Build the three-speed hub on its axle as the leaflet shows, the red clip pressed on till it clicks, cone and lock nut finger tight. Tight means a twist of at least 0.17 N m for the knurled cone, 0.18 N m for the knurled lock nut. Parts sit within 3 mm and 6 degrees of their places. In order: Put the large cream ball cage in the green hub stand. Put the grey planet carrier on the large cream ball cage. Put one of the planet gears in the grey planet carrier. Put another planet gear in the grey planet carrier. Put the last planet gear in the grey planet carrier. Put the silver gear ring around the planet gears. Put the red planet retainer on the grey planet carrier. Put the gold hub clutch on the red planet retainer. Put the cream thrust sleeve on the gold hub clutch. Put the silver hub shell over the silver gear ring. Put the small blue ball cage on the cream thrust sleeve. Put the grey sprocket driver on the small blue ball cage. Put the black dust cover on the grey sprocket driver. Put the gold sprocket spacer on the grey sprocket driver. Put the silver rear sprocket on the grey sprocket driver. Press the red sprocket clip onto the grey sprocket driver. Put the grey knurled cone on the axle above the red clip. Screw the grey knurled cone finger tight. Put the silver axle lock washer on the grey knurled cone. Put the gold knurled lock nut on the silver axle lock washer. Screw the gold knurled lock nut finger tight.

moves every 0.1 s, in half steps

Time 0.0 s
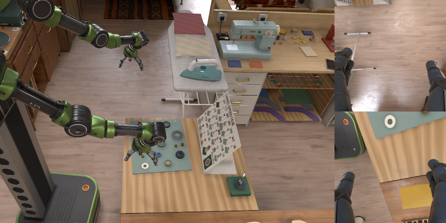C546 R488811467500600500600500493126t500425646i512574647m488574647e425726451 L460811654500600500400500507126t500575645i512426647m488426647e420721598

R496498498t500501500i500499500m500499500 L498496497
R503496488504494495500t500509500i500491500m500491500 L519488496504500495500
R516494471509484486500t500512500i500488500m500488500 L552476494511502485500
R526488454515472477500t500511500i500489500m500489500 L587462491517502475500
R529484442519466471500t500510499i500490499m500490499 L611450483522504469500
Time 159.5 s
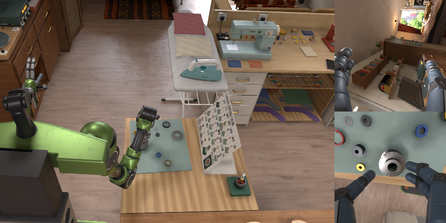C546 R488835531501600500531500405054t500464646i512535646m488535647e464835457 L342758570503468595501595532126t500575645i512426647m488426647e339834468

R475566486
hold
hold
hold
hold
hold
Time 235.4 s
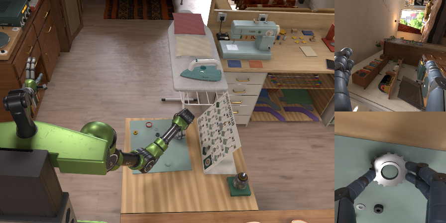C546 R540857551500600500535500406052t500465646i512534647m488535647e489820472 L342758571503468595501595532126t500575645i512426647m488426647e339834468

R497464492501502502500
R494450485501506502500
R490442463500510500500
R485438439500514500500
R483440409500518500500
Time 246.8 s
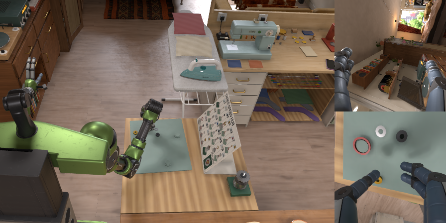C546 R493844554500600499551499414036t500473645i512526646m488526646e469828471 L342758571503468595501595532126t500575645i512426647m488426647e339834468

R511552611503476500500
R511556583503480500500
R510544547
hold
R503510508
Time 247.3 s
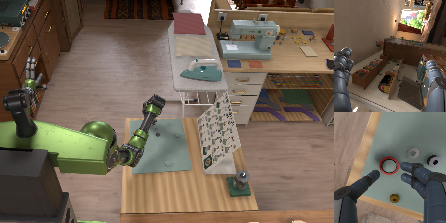C546 R494853570500600499561500421036t500473645i512526646m488526646e472821480 L342758571503468595501595532126t500575645i512426647m488426647e339834468

R501502502
hold
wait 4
R502498499
hold
hold
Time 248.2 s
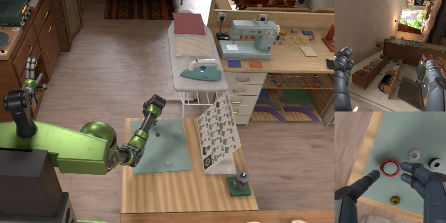C546 R495853571500600500561500421036t500473645i512526646m488526646e472821481 L342758571503468595501595532126t500575645i512426647m488426647e339834468

hold
R499498498
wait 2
R498502497
R498506497
R498512497
R498514497
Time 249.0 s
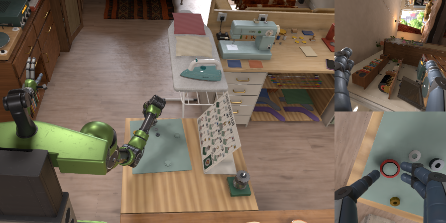C546 R494855571500600500561500421036t500473645i512526646m488526646e472822480 L342758571503468595501595532126t500575645i512426647m488426647e339834468

R499514498
R499510498
hold
hold
hold
Rt500504500i500495500m500495500
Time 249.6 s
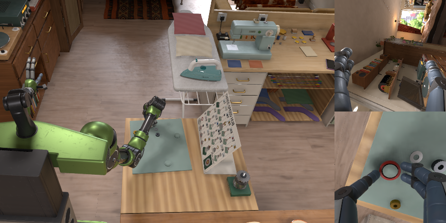C546 R494856571500600500561500421036t500473645i512526646m488526646e472822480 L342758571503468595501595532126t500575645i512426647m488426647e339834468

hold
Rt500504500m500495500
Rt500504500i500495500m500495500
Rt500504500i500495500m500495500
Rt500504500m500495500
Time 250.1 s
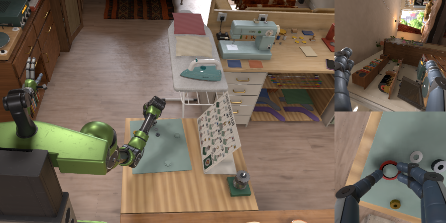C546 R494856571500600500561500421023t500479645i512519647m488519647e472822480 L342758571503468595501595532126t500575645i512426647m488426647e339834468

Rt500504500i500501500m500495500
Rt500499500i500499500m500499500
Rt500503499i500497499m500497499
Rt500506498i500494499m500494498
R499500498i500495498
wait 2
R499490498
R498478497
R499464491500504500500
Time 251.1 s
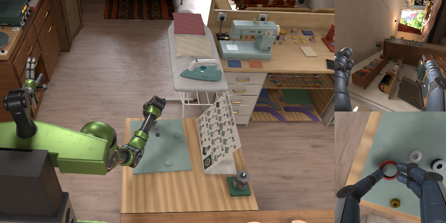C546 R494855570500600500561500421022t500480645i512519646m488519647e472822480 L342758571503468595501595532126t500575645i512426647m488426647e339834468

R499450481502506499500
R501444457500512500500
R503442433500516500500
R511442403500522500500
R516446379500526500500
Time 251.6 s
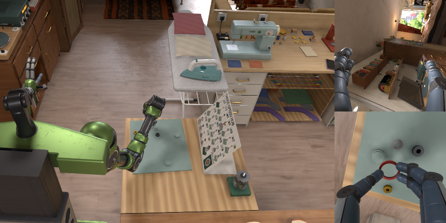C546 R495845560500600501554501416022t500480645i512519646m488519647e471825476 L342758571503468595501595532126t500575645i512426647m488426647e339834468

R524450363500530500500
R529454357498532501500
R538458356498534501500
R545462358497536500500
R553464359497538500500
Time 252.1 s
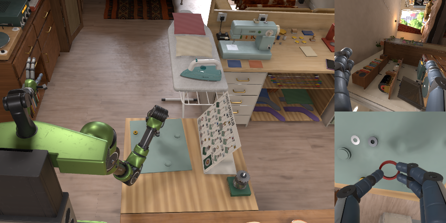C546 R502837534500600501534501406022t500480645i512518646m488519647e470833461 L342758571503468595501595532126t500575645i512426647m488426647e339834468

R559466360497540500500
R566468363498542501500
R572468365498544501500
R580470369498546501500
R587470375499546498500
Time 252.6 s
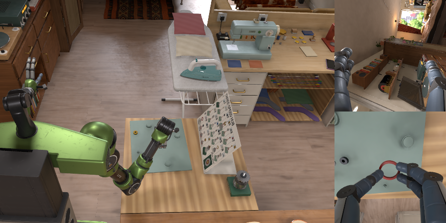C546 R515831509499600501507501400022t500480645i512518646m488519647e472836450 L342758571503468595501595532126t500575645i512426647m488426647e339834468

R593472380497548500500
R599472385497548500500
R606472391497548500500
R612474396499546498500
R618474401499538498500
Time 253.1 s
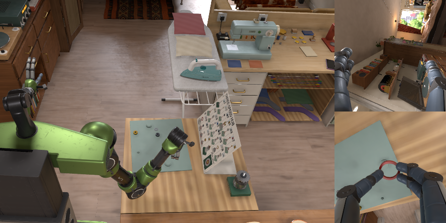C546 R535826489500600500476500403022t500480645i512518646m488519647e480835444 L342758571503468595501595532126t500575645i512426647m488426647e339834468

R622476406500530500500
R625474414499520498500
R628476421499514498500
R633476428499510498500
R636476435
